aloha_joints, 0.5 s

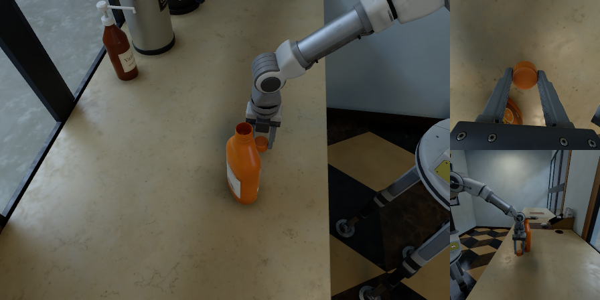R joints -44 50 11 77 -11 54 -77, 396 454 46, 0 0 -100, -71 -70 0, 38. Torso joints 304. Camera 47 794 718, 48 -31 -82, -58 -81 -3
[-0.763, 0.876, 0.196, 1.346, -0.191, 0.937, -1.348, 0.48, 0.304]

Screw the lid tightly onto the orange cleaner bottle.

[-0.733, 0.718, 0.338, 1.251, -0.295, 1.197, -1.776, 0.35, 0.304]
